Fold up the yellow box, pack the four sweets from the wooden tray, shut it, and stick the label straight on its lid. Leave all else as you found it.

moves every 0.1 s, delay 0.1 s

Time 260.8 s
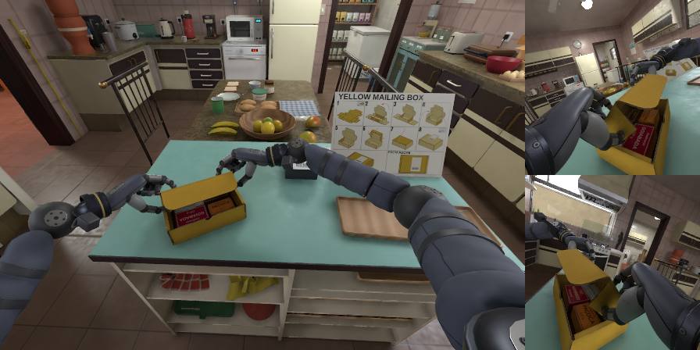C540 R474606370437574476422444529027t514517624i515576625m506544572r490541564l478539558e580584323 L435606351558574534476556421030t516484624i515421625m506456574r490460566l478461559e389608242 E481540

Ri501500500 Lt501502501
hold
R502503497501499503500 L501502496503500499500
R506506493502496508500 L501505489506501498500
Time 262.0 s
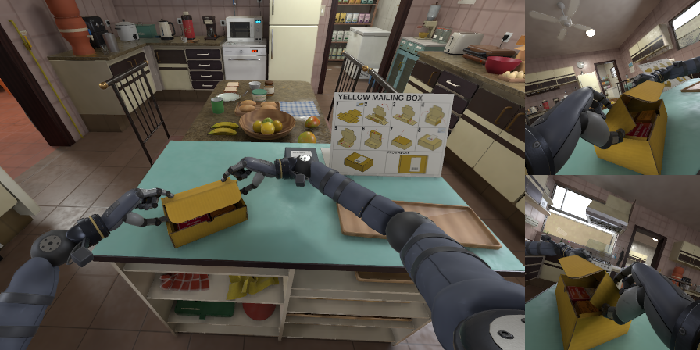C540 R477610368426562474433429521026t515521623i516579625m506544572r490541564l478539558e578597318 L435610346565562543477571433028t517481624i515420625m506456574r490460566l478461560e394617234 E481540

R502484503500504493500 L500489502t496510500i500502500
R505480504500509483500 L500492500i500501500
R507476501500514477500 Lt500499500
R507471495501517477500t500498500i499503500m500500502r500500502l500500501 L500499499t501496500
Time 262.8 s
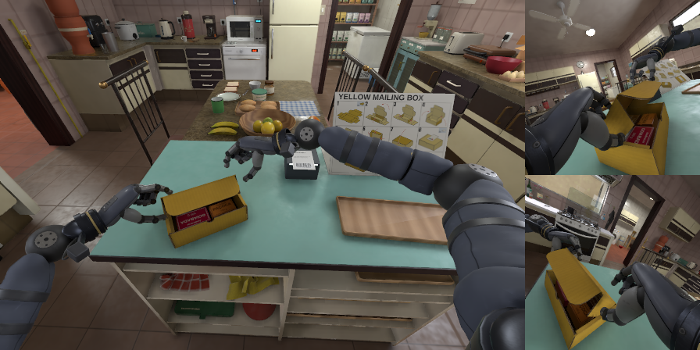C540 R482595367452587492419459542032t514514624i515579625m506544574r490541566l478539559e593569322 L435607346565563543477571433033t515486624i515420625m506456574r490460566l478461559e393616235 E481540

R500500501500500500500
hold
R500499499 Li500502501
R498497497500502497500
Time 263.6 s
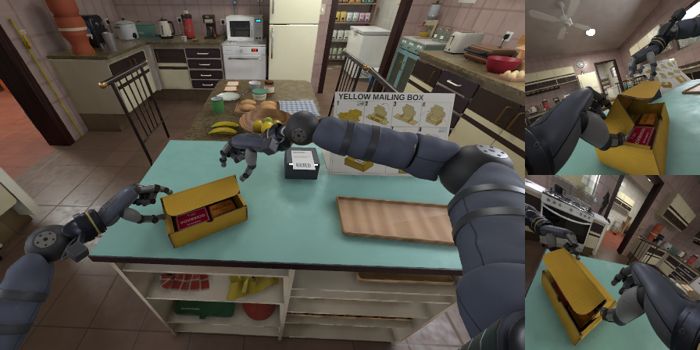C540 R479590362468595500421473555032t514514624i515579625m506544574r490541566l479539560e590558324 L435607346565563543477571433032t515486624i515420626m506456574r490460566l478461559e393616235 E481540

R481489483501518485500 Li501502499
R468499478501519486500
R460505476501518486500
R460508477501517487500 Li500502500
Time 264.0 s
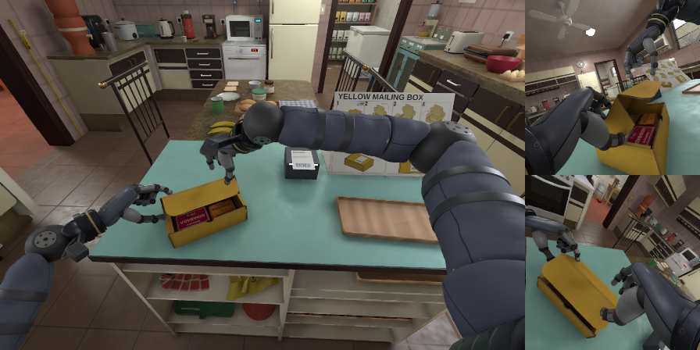C540 R468588353490599508435488575032t514514624i515579625m506544574r490541566l479539560e570551331 L434607346565563543477570433032t515486624i516420625m506456574r490460566l478461559e393616235 E481540

R470513482501512491500 L500500499
R482519490500506495500e470501503
R489523495499502498500e481505501 L496496503498502506500
R491524497498500499500 L488492507494505515500
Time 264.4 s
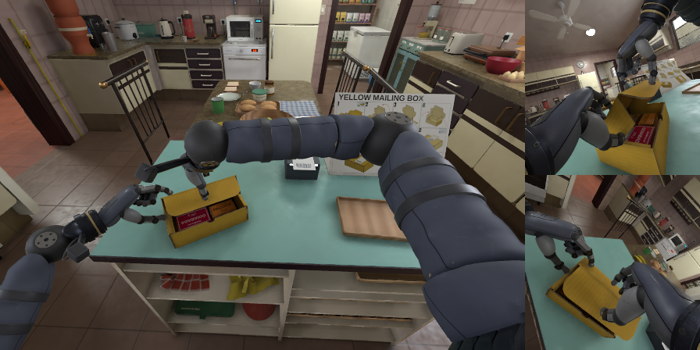C540 R459596348501600509444493582032t514514624i515579625m506544574r490541566l479539560e553550334 L434607346563565542473569433032t515486624i515421625m506456574r490460566l478461559e392614236 E481540

R493517498t501500500 L486493516493508522500
R496508499 L491497526496510526500i499499500
Rt502501500 L497500532497511528500
L500501533497511529500
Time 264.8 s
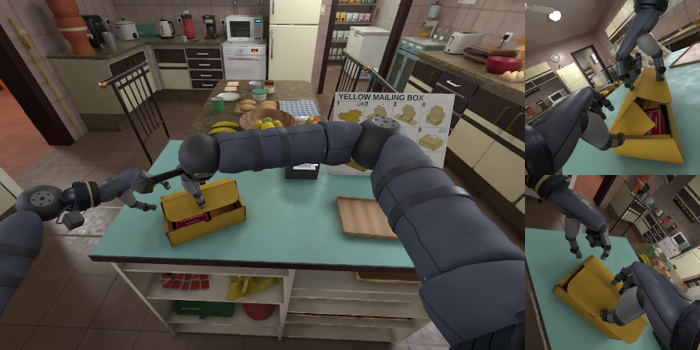C540 R457600347501600508443494582033t515513624i514579625m506544574r490541566l479539560e551552334 L429606356539588528442547434032t515486624i515422625m506456574r490460566l478461559e388599254 E481540

Rt501502500 L501502532498511529500i500499500
L502505532498512529500
Rt501503500 L507512531500511526500
L513520529502509521500
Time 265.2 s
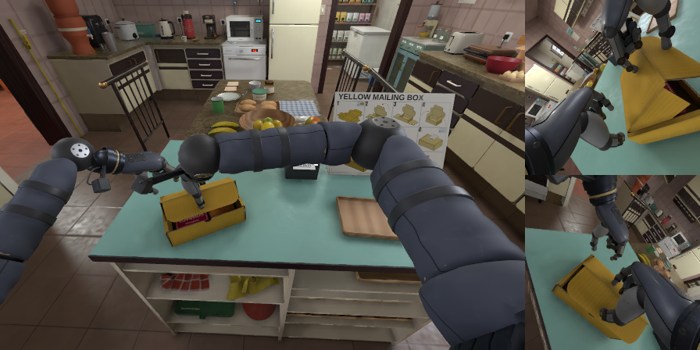C540 R457600347501600508443494582033t515513624i515579625m506544574r490541566l479539560e551552334 L429609370503598522417515446032t515486624i515421625m506456574r490460566l478461559e396585274 E481540

Ri501500501 L517527525503507516500
L518529522504505512500
Rt500503500 L513521514503503507500
L505508505
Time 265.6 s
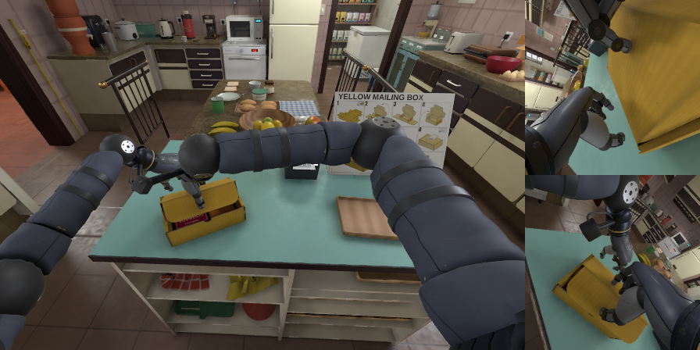C540 R457600347501600508443494582032t516514624i515579626m506544574r490541566l479539560e551552333 L435620379487596526412500453032t515486624i515421625m506456574r490460566l478461560e407583281 E481540

hold
L500500500
L500500500500500500500
hold
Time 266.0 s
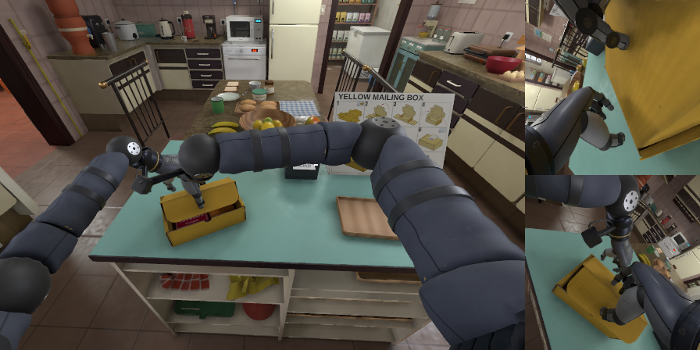C540 R457600347501600508443494582032t515515624i515579626m506544574r490541566l479539560e551552334 L435620380486596526412500453032t515486624i515421625m506456574r490460566l478461560e407583282 E481540

R500501499500500500500i501501499 L501500497
R499500496502500501500i500501499 L502501492500501500500
R498503497508501505500t499501500 L503501489
R498507499515501510500 L503501489
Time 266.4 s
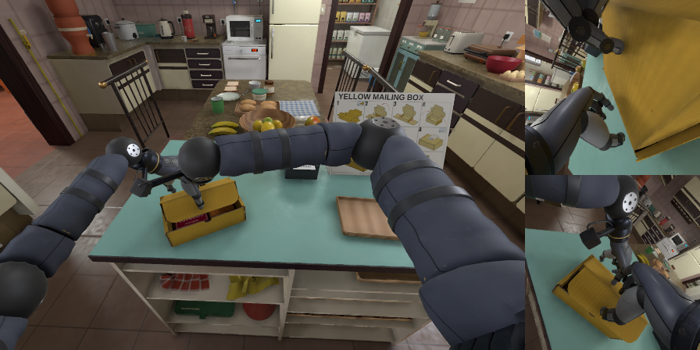C540 R456600346498599514444487582031t514515624i515580625m506544574r490541566l479539560e552553333 L436620377486596526411500454032t515486624i515421625m506456574r490460566l478461560e405585279 E481540

R497509504516500511500 L503500492
R496511509513500509500t502500500
R497515508512500508500i500499500
R499518503513500509500t503501500e506519499
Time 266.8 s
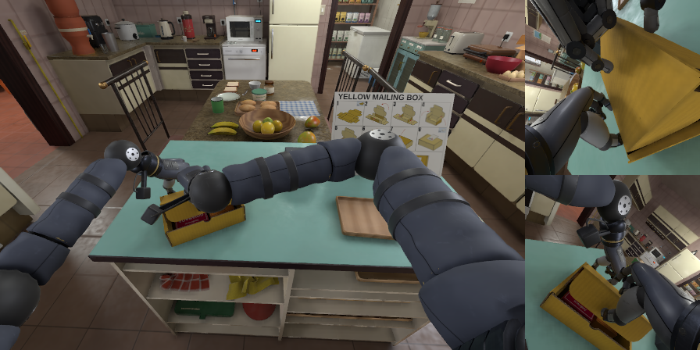C540 R454605349484593534448463577033t513514624i515580625m506544574r490541566l479539560e554561334 L436620375486596526411500454032t514486624i515421625m506456574r490460566l478461560e403586278 E481540

R503517498510500507500
R507514494505500504500t503502501 Lt501500500
R509511494497500498500t503502501
R511507497489500492500t502502501 Lt502500500
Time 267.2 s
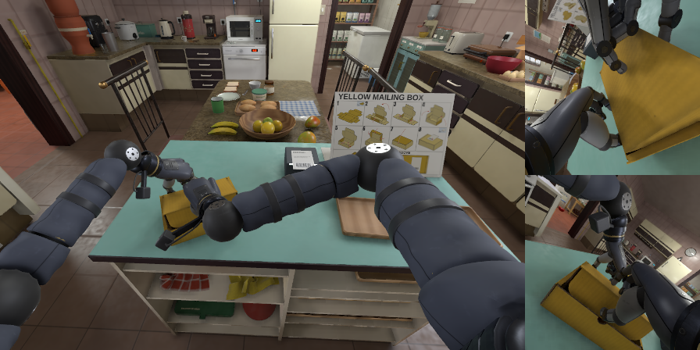C540 R457610347479589540450455574032t516515625i515579625m506544574r490541566l479539560e556565333 L436620375486596526411500454032t514486624i515421625m506456574r490460566l478461560e404586278 E481540

R508503499490500493500
R505502500495500497500t499500499
Rt498499499 Lt501500500
Ri499496500
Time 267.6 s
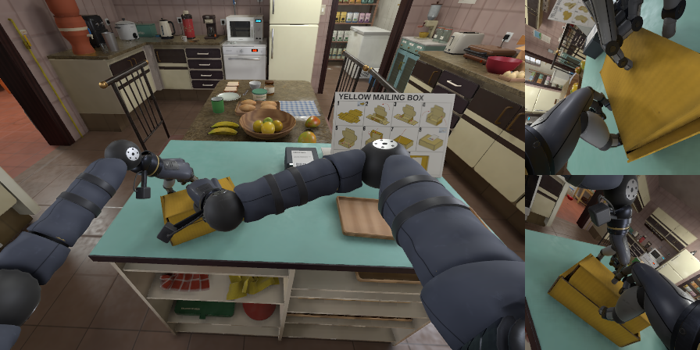C540 R459611347484594531447465577032t516516624i516582625m506544574r490541566l479539560e558563333 L437620375487596526411500454032t515486624i515421625m506456574r490460566l478461560e404586278 E481540

Ri499495501
Ri499494501
hold
Ri499494500 L500501501
hold
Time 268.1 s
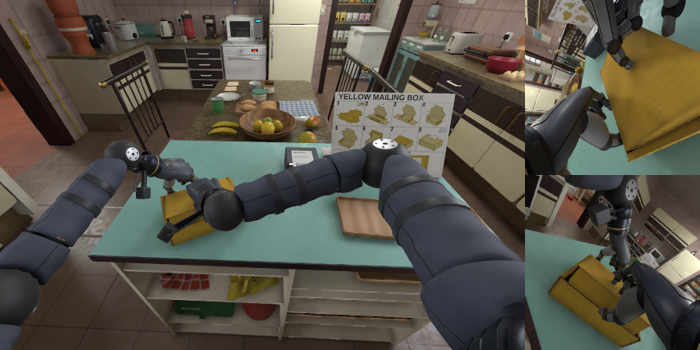C540 R459611346484594531447465577032t515515624i515581626m506544574r490541566l479539560e558563333 L436620375486596526411500454032t516486624i515421625m506456574r490460566l478461560e404586278 E481540

Ri500494499
Lt499500500
hold
hold
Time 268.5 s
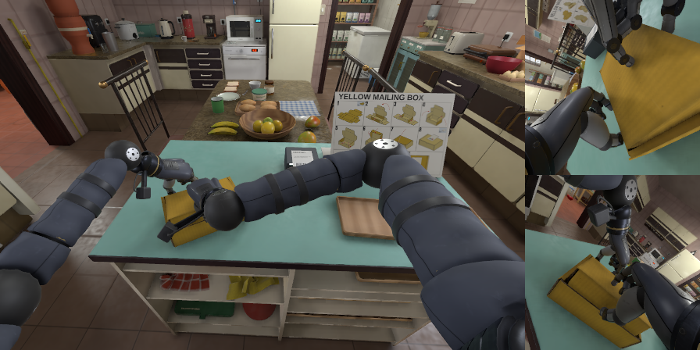C540 R459611347484594531447465577031t515515624i515578625m506544574r490541566l479539560e558563333 L436621375487596526411500454032t515486624i515421625m506456574r490460566l478461560e404586278 E481540

R503500500497500497500t500494500i500503500
R504498500493500495500t500493500i500505500 L499498500
R505497501492500494500i500506500 L495486501
R505498500492500494500i500505500e500487501 L490474500
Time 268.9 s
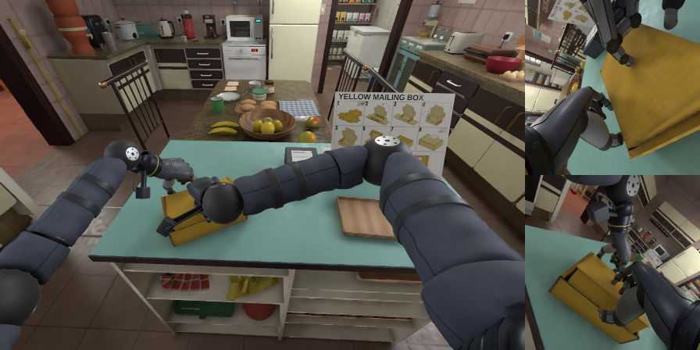C540 R460610346490597524445475580039t515509624i515583625m506544574r490541566l479539560e558561333 L436618375487596526411500454032t515486624i515421625m506456574r490460566l478461560e403585278 E481540

R503504499492500495500i500504500 L482472491e483487494
R501510498492500495500 L475476481
R500515498492500495500 L471477477
R500516499493500495500 L474481478
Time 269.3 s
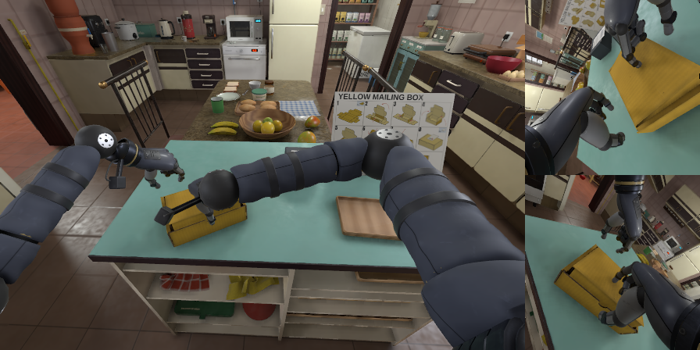C540 R461614345498599512444488582043t515508624i515587625m506544574r490541566l479539560e556559334 L426607368486595526411500454032t515486624i515421625m506456574r490460566l478461560e394581274 E481540

R500510499496500497500 L484488487
hold
Ri501499500
Ri501498500
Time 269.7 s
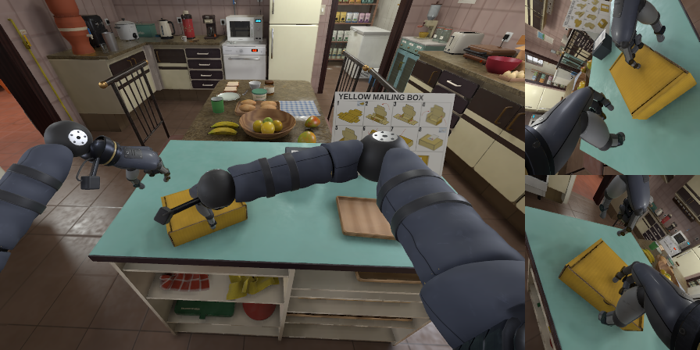C540 R461616345500600509444492582043t515508624i515588625m506544574r490541566l479539560e555559334 L421603365487596526411500454032t515486624i515421625m506456574r490460566l478461560e391580271 E481540

Ri501497500 L500500500
Lt500503501i501496501m500500504r500500501
Ri501496501 Lt500511501i502487501m499499520r500502512l501502505
Lt500520501i504482501m498478542r498493537l501500525
Ri501496501 Lt500522498i505479498m498445545r497460554l497477546
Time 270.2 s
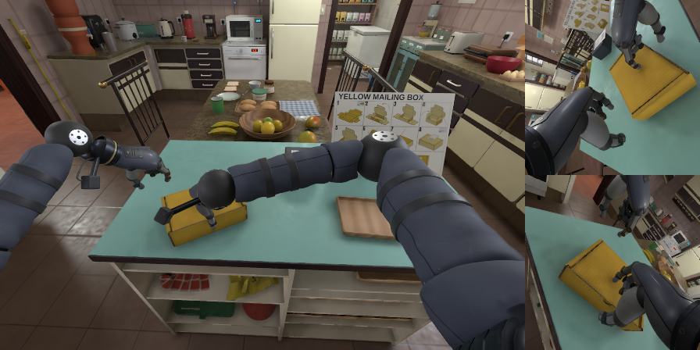C540 R461616345500600509444492582043t515508624i515588625m506544574r490541566l479539560e555559333 L422603365487596526411500454042t515492625i516412627m505457587r491462573l479462563e391580271 E481540

Ri501496500 Lt500516498m499446530r495435542l492442539
Ri501495500 Li502493498m500463509r497442518l492437517
Li501496499m500482500r501468500l497461499
Lr502489498l500485495
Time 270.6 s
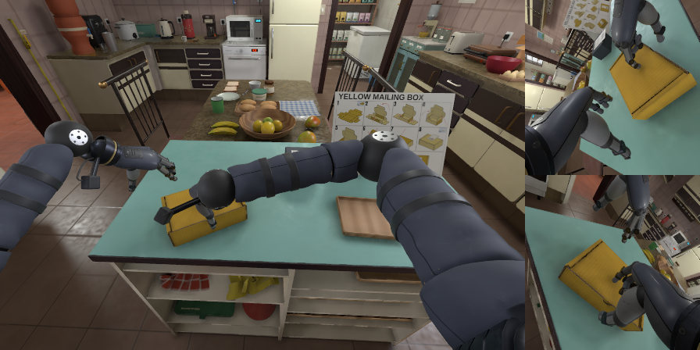C540 R461616345500600509444492582043t515508624i515587625m506544574r490541566l479539560e555559333 L422603365487596526411500454096t515512623i521396625m504401626r486400623l472406607e391580270 E481540

Ri501495500
Lt500501500l500496498
Ri501495500 Ll500497498
hold
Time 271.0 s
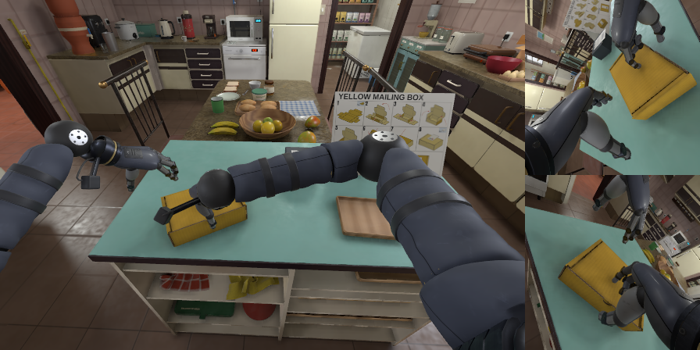C540 R461616345500600509444492582042t515508624i515586625m506544574r490541566l479539560e555559333 L422603365487596526411500454096t515512623i521395625m504394626r488394622l472397603e391580270 E481540

hold
R501484500t500507500i500491500 Lt500489502i500507501m500506500r500506500l500504502
R505469502501501500500t500512500i500487500 Lt500488502i500512501m500511500r500511500l500508505
R522470511505505502500t500512500i499488500 Lt500488501m500511500r500511500
